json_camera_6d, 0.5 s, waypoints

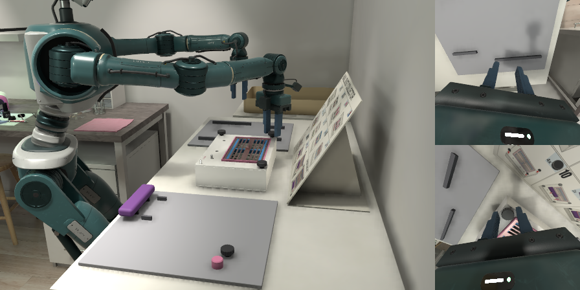R 173 -44 1290, 2 95 32, 60 25 -76, 36. L 84 -192 1598, 2 95 32, -86 -15 49, 36. Base. Camera 462, -2 -95 -32
{"right": {"position": [0.173, -0.044, 1.290], "rotation": [0.800, -0.204, 0.564, 0.599, 0.246, -0.762], "gripper": 0.036}, "left": {"position": [0.084, -0.192, 1.598], "rotation": [-0.515, 0.281, -0.810, -0.857, -0.149, 0.493], "gripper": 0.036}, "base": [0.000, 0.000, 0.000]}

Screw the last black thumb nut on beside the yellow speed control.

{"right": {"position": [0.167, -0.066, 1.261], "rotation": [0.801, -0.205, 0.563, 0.599, 0.245, -0.762], "gripper": 0.036}, "left": {"position": [0.084, -0.192, 1.598], "rotation": [-0.515, 0.281, -0.810, -0.857, -0.149, 0.493], "gripper": 0.036}, "base": [0.000, 0.000, 0.000]}
